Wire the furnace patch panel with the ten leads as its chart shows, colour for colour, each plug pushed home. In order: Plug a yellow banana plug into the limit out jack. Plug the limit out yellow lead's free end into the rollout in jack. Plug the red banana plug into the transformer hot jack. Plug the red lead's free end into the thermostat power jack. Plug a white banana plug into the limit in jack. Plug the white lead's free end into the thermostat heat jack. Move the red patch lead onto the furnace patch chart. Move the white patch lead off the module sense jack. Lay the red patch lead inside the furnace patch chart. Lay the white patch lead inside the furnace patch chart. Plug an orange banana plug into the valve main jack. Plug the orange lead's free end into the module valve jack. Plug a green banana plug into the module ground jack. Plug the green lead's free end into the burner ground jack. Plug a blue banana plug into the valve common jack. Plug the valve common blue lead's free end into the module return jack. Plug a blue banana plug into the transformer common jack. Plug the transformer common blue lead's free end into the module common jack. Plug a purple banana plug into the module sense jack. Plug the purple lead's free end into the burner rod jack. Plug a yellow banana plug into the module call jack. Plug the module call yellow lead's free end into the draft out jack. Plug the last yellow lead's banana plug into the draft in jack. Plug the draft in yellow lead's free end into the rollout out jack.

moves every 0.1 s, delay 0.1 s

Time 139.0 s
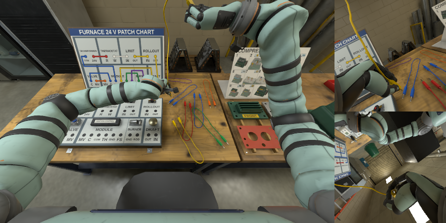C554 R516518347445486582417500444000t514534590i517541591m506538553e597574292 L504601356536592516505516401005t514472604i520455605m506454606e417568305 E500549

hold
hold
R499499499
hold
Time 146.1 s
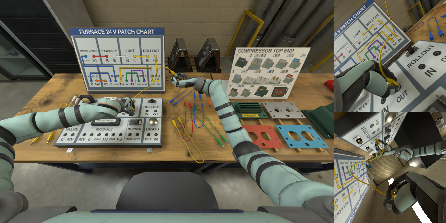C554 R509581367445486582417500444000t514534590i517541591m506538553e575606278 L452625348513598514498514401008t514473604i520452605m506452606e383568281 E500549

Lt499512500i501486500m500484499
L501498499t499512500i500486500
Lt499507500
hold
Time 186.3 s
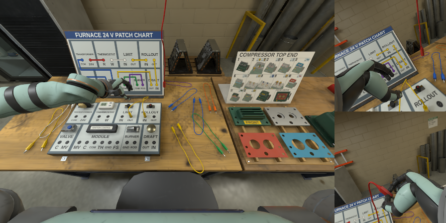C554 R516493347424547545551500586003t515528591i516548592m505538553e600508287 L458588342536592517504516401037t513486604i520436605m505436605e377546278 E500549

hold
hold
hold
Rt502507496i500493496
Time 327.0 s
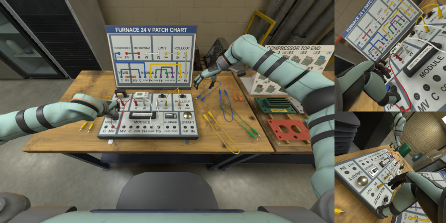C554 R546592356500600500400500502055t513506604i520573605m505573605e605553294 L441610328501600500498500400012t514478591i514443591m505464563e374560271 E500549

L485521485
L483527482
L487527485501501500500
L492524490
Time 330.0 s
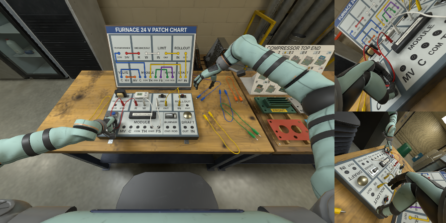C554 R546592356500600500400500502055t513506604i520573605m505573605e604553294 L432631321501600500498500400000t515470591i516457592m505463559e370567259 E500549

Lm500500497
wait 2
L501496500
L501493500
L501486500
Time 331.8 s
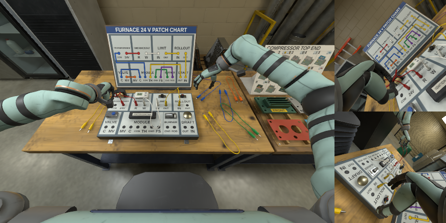C554 R546592356500600500400500502055t513506604i520573605m505573605e604553294 L440589340500597524499524403000t515470591i516457592m505463556e373554272 E500549

L506483540508500500500
L505489542508500500500
L503494543508500500500
L502500544509500500500
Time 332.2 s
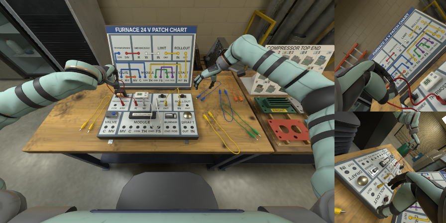C554 R546592356500600500400500502055t513506604i520573605m505573605e604553294 L444581359500594534499534406000t515470591i516457592m505463556e380558282 E500549

L501506543509500500500e517513516
L500512541509500500500
L500518539508500500500
L500523537508500500500
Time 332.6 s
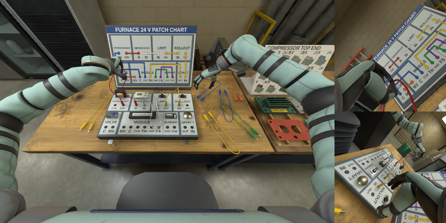C554 R546592356500600500400500502055t513506604i520573605m505573605e604552294 L444584379500589545499545411000t515470591i516457592m505463556e388563289 E500549

L499526533508500500500
L499526528507500500500
L500526523506500500500
L500525518506500500500
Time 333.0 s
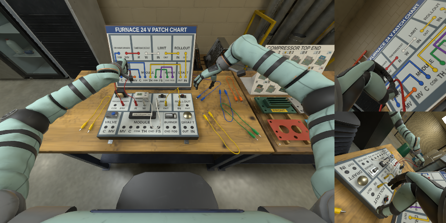C554 R546592355500600500400500502055t513506604i520573605m505573605e604552294 L445594395500584553499553416000t515470591i516457592m505463556e397571293 E500549

L500525515506500500500
L500525514505500500500e518513505
L499524513504500500500
L499521512504500501500
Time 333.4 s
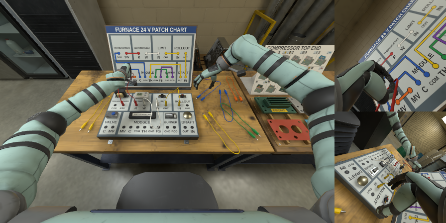C554 R546592355500600500400500502055t513506604i520573605m505573605e604552294 L445605403501580560499560420000t515470591i516457592m505463556e404578296 E500549

L500518509504500501500
L500513505503500500500
L500508502
hold
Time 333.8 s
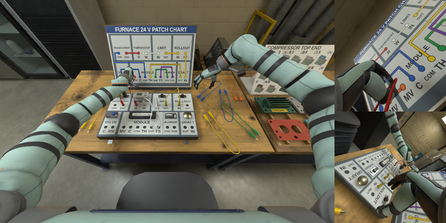C554 R546592355500600500400500502055t513506604i520573605m505573605e604552294 L445613408500577564499564423000t515470591i516457592m505463556e411582296 E500549

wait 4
L499498499
hold
hold
hold
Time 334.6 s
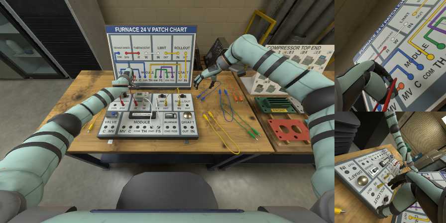C554 R546592355500600500400500502055t513506604i520573605m505573605e604552294 L445614409500577564499564423000t515470591i516457592m505463556e412583297 E500549

L500499500
L501500503
L502502506
L502504506
L501503505
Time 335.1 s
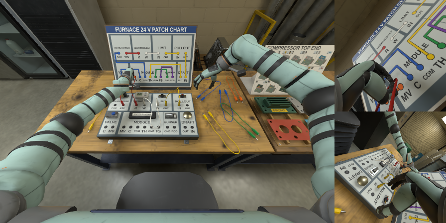C554 R546592355500600500400500502055t513506604i520573605m505573605e604552294 L445615411500577564499564423000t515470591i516457592m505463556e415583298 E500549

L502501503
L501499501
hold
hold
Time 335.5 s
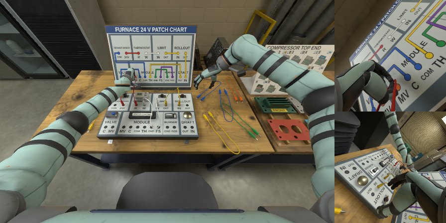C554 R546592355500600500400500502055t513506604i520573605m505573605e604552294 L446617413500577564499564423000t515470591i516457592m505463556e418582299 E500549

hold
L499499495
L499501491
L499502487
L498502485
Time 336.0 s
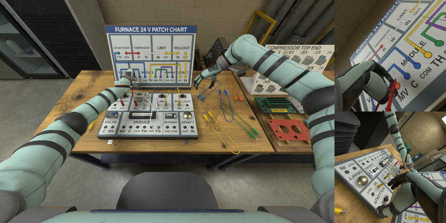C554 R546592355500600500400500502055t513506604i520573605m505573605e604552294 L446617411500577564499564423000t515470591i516457592m505463556e417584298 E500549

L498501486
L499501490
L499500494t500500499i500498499m500500501
Lt499508500i498488500m500500504
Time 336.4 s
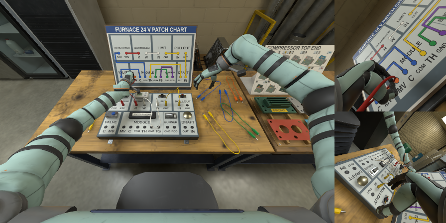C554 R546592355500600500400500502055t513506604i520573605m505573605e604552294 L445619406500577564499564423000t515470591i516457592m505463556e412587294 E500549

Lt499514500i498481500
Lt499514501i498482500
Li499489500m500500504
Lt499504500m500500503
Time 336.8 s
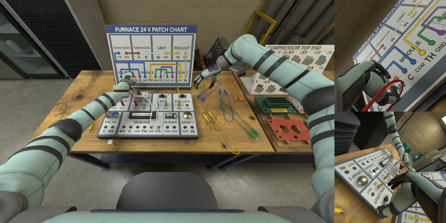C554 R546592355500600500400500502055t513506604i520573605m505573605e604552294 L445619405500577564499564423016t514481591i514441592m505463560e412587294 E500549

hold
hold
L500495499
L500491498
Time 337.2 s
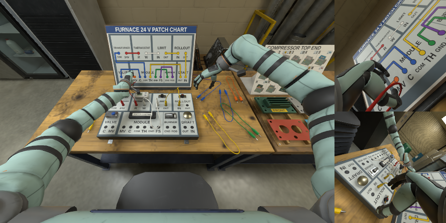C554 R546592355500600500400500502055t513506604i520573605m505573605e604552294 L445619405500577564499564423022t513484591i514437592m505464562e412587294 E500549

L500486497
L500480497e492489503
L499473496e489485503
L499467495e488484502
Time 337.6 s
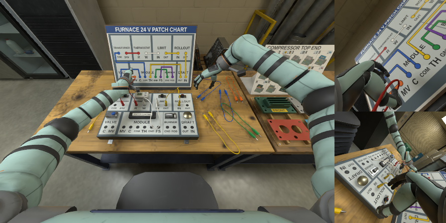C554 R546592355500600500400500502055t513506604i520573605m505573605e604552294 L445613405500577564499564423022t513485591i514437592m505464562e409584294 E500549

L500460494e487482502
L500456492e487480503
L500456492e488480503
L500461493e491482503
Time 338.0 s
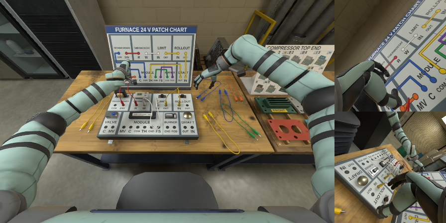C554 R546593355500600500400500502055t513506604i520573605m505573605e604553294 L445597403500577564499564423022t513485591i514436592m505463562e402576295 E500549

L501471495e495487503
L500482496e498491502
L500491498
hold
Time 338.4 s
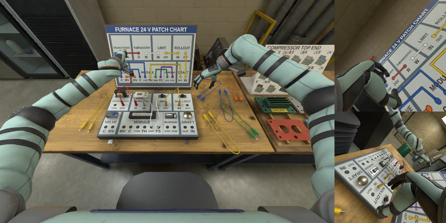C554 R546592355500600500400500502055t513506604i520573605m505573605e604552294 L445584401500577564499564423022t513485591i514436592m505463562e399570295 E500549

hold
hold
hold
hold
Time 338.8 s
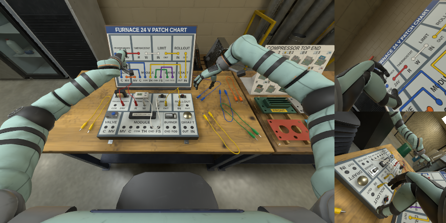C554 R546593355500600500400500502055t513506604i520573605m505573605e604553294 L445584401500577564499564423022t513485591i514436592m505463562e399570296 E500549

hold
hold
hold
L501497493499500500500
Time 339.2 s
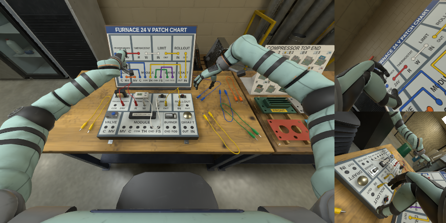C554 R546593355500600500400500502055t513506604i520573605m505573605e604553294 L445584401500577564499564423022t513485591i514436592m505463562e399570295 E500549

L504497487497500500500
L508496477495501500500
L512494467493501500500
L514493460490500500500
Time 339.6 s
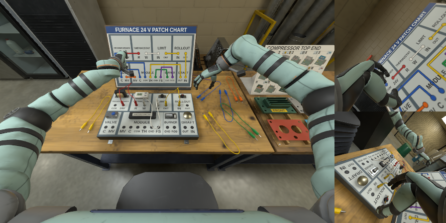C554 R546593355500600500400500502055t513506604i520573605m505573605e604553294 L447584395501580560498560420022t513485591i514436592m505463562e397570294 E500549

L516494455489500500500e492493496
L517493453488500500500e493492498
L518494453488500500500t501497500i500503500e497494500
L519498455488500500500t501495500i500505500
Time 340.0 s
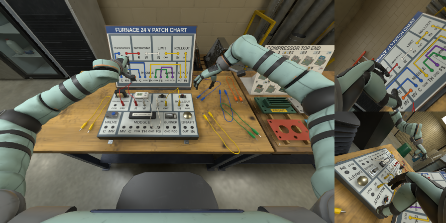C554 R546592355500600500400500502055t513506604i520573605m505573605e604553294 L453582376501588548498548412022t513485591i514436592m505463562e392568291 E500549

L519503457488500500500i500505500
L521511459489501500500i500504500
L522517461489500500500t500498500i500502500
L523523464490500500500t500499500
